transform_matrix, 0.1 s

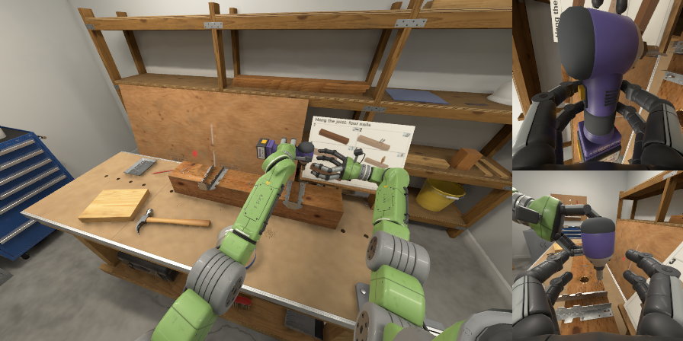R 679 -285 300, 49 87 -2, 87 -49 6, 82, tips 19 -49 146, 18 49 146, -18 49 147, -18 -49 147. L 735 -176 320, 88 -33 -33, -34 5 -94, 44, tips 19 38 146, 18 -23 145, -18 -24 145, -18 32 146. Base. Camera 124 -8 708, 78 -4 -62, -5 -100 0
right matrix: -0.042 0.869 0.493 0.679 0.045 -0.491 0.870 -0.285 0.998 0.059 -0.019 0.300; gripper: 0.082; thumb: 0.019 -0.049 0.146; index: 0.018 0.049 0.146; middle: -0.018 0.049 0.147; ring: -0.018 -0.049 0.147
left matrix: -0.328 -0.337 0.883 0.735 -0.942 0.050 -0.331 -0.176 0.067 -0.940 -0.334 0.320; gripper: 0.044; thumb: 0.019 0.038 0.146; index: 0.018 -0.023 0.145; middle: -0.018 -0.024 0.145; ring: -0.018 0.032 0.146
base: 0.000 0.000 0.000

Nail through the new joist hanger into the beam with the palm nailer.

right matrix: -0.048 0.872 0.487 0.675 0.063 -0.484 0.873 -0.294 0.997 0.073 -0.032 0.302; middle: -0.018 0.049 0.146; ring: -0.018 -0.049 0.146
left matrix: -0.330 -0.331 0.884 0.730 -0.941 0.039 -0.336 -0.185 0.077 -0.943 -0.324 0.306; gripper: 0.030; thumb: 0.019 0.007 0.137; index: 0.017 0.010 0.130; middle: -0.019 0.011 0.129; ring: -0.019 -0.013 0.125
